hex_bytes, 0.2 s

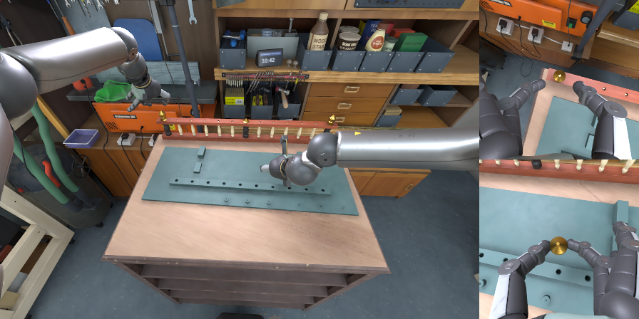R 123 559 472, -12 73 67, 99 0 17, 20, tips 0 -20 145, 23 81 144, 0 18 146, -23 86 142. L -325 451 704, -9 86 50, 99 1 15, 40, tips 0 30 145, 23 -103 129, 0 -28 146, -23 -99 133. Base. Head 3 48. Camera 652, 0 74 67, 100 0 0

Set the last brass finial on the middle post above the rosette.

A1F75D8E57577F4893F438008008008008008008008008008008008007FE7FD7F9800800800AE3800800800800800800800800800800800800800800800800800
